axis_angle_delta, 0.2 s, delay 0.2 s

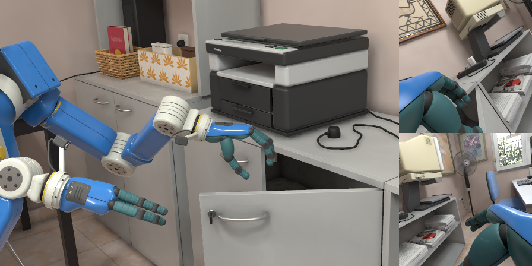R 538 -126 815, 59 59 -55, 78 -60 18, 96, tips 15 -12 123, 21 106 124, 4 106 125. L 681 195 776, 48 -3 -87, -84 -31 -45, 45, tips 15 -17 124, 21 -77 125, 4 -78 125. Base. Camera 905 -947 1225, -28 91 -30, 96 27 -7

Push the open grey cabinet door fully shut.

right position: 0.0 0.0 0.0; rotation: 0.66 -0.38 0.65 0.1
left position: 6.4 -2.1 -6.6; rotation: 0.75 0.14 0.64 13.3; gripper: 4.7; thumb: 0.0 0.1 0.0; index: 0.0 -0.1 0.0; middle: 0.0 0.0 0.0
base: 0.0 0.0 0.0
